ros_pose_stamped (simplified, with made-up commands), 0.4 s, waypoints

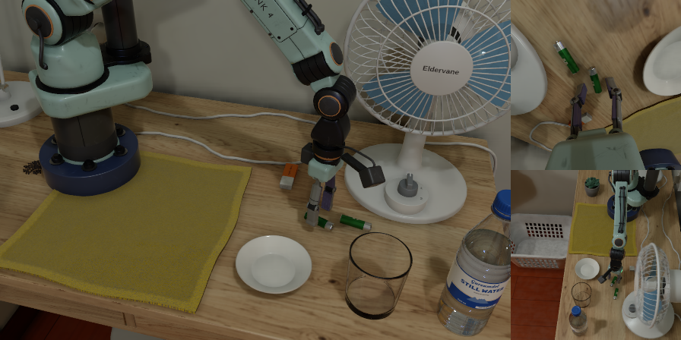R 326 266 35, 0 0 -100, 39 -92 0, 34. Camera 776 -133 582, -67 41 -62, 51 86 2
pose: {position: {x: 0.3256, y: 0.2663, z: 0.0352}, orientation: {x: 0.980, y: 0.200, z: -0.001, w: 0.001}}
gripper: {position: 0.0339}

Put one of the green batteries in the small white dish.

pose: {position: {x: 0.3283, y: 0.2675, z: 0.0198}, orientation: {x: 0.980, y: 0.199, z: 0.000, w: 0.001}}
